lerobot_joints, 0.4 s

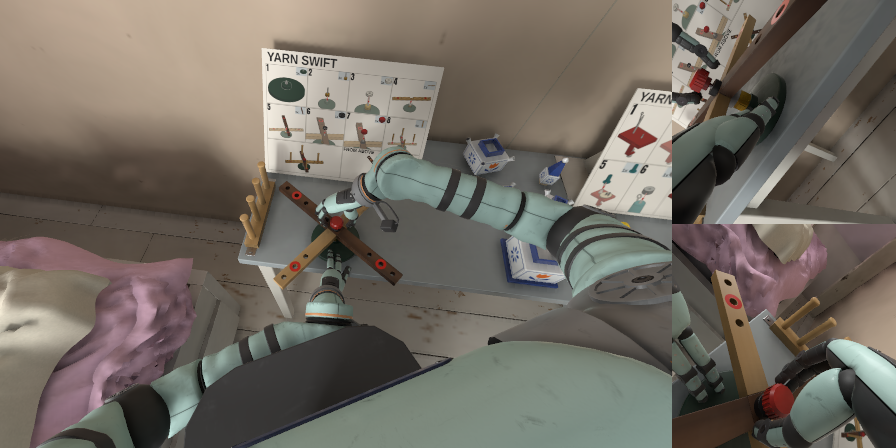R joints 26 49 -41 109 78 -64 -1, 414 -150 94, 0 -1 -100, 45 89 -1, 38, tips 13 14 104, 17 64 105, 4 64 106. L joints 26 4 -76 90 10 -91 86, 302 -92 0, 10 11 -99, -90 44 -4, 25, tips 47 -87 63, 22 -121 81, 4 -129 85. Torso joints 280. Base. Camera 110 -17 671, 46 -19 -87, -33 -94 4
{"right_j1.pos": 26.5, "right_j2.pos": 49.0, "right_j3.pos": -40.7, "right_j4.pos": 109.1, "right_j5.pos": 77.9, "right_j6.pos": -63.9, "right_j7.pos": -0.9, "right_grip.pos": 47, "right_thumb_x.pos": 12.6, "right_thumb_y.pos": 14.0, "right_thumb_z.pos": 104.5, "right_index_x.pos": 17.4, "right_index_y.pos": 64.5, "right_index_z.pos": 105.2, "right_middle_x.pos": 3.9, "right_middle_y.pos": 64.2, "right_middle_z.pos": 105.5, "left_j1.pos": 26.4, "left_j2.pos": 3.7, "left_j3.pos": -76.0, "left_j4.pos": 90.3, "left_j5.pos": 10.0, "left_j6.pos": -91.3, "left_j7.pos": 85.9, "left_grip.pos": 31, "left_thumb_x.pos": 46.9, "left_thumb_y.pos": -87.2, "left_thumb_z.pos": 62.5, "left_index_x.pos": 22.5, "left_index_y.pos": -120.7, "left_index_z.pos": 81.1, "left_middle_x.pos": 3.7, "left_middle_y.pos": -129.0, "left_middle_z.pos": 85.5, "t1.pos": 279.5, "forward.pos": 0.0, "left.pos": 0.0, "turn_left.pos": 0.0}

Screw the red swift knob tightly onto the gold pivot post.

{"right_j1.pos": 41.4, "right_j2.pos": 44.8, "right_j3.pos": -47.4, "right_j4.pos": 89.1, "right_j5.pos": 119.3, "right_j6.pos": -89.4, "right_j7.pos": -52.0, "right_grip.pos": 47, "right_thumb_x.pos": 12.5, "right_thumb_y.pos": 14.1, "right_thumb_z.pos": 104.5, "right_index_x.pos": 17.4, "right_index_y.pos": 64.4, "right_index_z.pos": 105.2, "right_middle_x.pos": 3.9, "right_middle_y.pos": 64.3, "right_middle_z.pos": 105.5, "left_j1.pos": 26.6, "left_j2.pos": 3.4, "left_j3.pos": -75.3, "left_j4.pos": 89.4, "left_j5.pos": 12.2, "left_j6.pos": -91.5, "left_j7.pos": 84.7, "left_grip.pos": 13, "left_thumb_x.pos": 47.0, "left_thumb_y.pos": -87.5, "left_thumb_z.pos": 62.7, "left_index_x.pos": 22.6, "left_index_y.pos": -120.5, "left_index_z.pos": 81.4, "left_middle_x.pos": 5.8, "left_middle_y.pos": -116.9, "left_middle_z.pos": 97.1, "t1.pos": 279.2, "forward.pos": 0.0, "left.pos": 0.0, "turn_left.pos": 0.0}
